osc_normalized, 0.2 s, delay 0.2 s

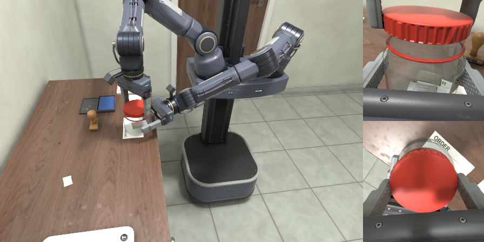R 385 -506 128, 0 0 -100, -72 -70 0, 89. L 383 -505 64, 41 -91 -9, -91 -42 0, 95. Camera 1092 -479 630, -76 15 -63, 16 99 3

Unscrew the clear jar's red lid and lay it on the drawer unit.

[0.299, -0.073, 0.034, 0.001, -0.001, -0.043, -0.44, 0.000, 0.000, 0.000, 0.000, 0.000, 0.000, -0.57]
